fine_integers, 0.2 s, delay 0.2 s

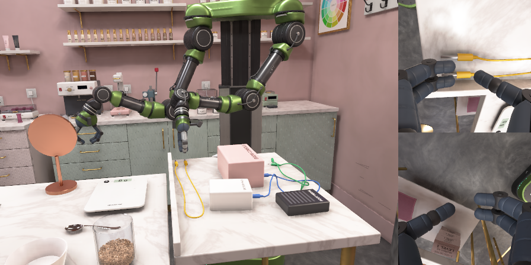R 371 -721 71, -9 -13 -99, -68 73 -4, 24, tips 0 -21 129, 12 20 131, -12 20 131. L 455 -269 52, 17 4 -99, 96 22 17, 24, tips 0 21 130, 12 -20 131, -12 -20 131. Base. Camera 1537 -113 401, -97 -8 -24, -8 100 -3
37084,-72139,7147,10966,-28040,1332,2412,0,-2107,12944,1152,2040,13066,-1151,1990,13050,45539,-26879,5189,18827,23700,2017,2364,0,2085,12950,1152,-2010,13058,-1151,-1968,13090,0,0,0

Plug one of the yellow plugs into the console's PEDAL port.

37089,-72133,7133,10969,-28041,1322,2424,0,-2190,12962,1152,2032,13049,-1152,1979,13054,47908,-26102,3381,18682,23734,2081,2328,0,2079,12956,1152,-1958,13044,-1152,-1979,13083,3,0,-1
